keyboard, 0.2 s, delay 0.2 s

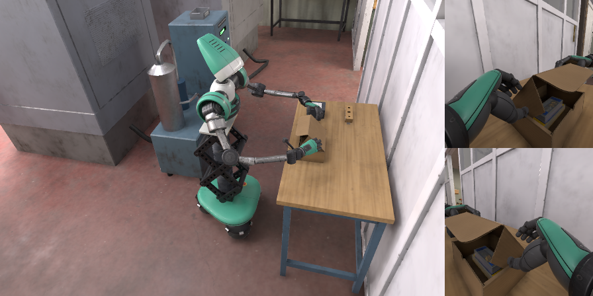R 423 1154 1398, 36 61 71, 82 -57 8, 50, tips 17 15 125, 21 79 126, 4 79 125, -12 80 122, -28 82 109. L 498 1158 1663, -10 61 -79, -65 56 52, 41, tips 15 -20 124, 21 -77 125, 4 -75 126, -12 -74 122, -28 -76 110. Base. Camera 1302, -6 63 78, 100 9 0

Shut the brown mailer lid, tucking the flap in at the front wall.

R> a2 r5 s17 i1 j2 L> d5 r30 w7 i4 q3 j5 z15
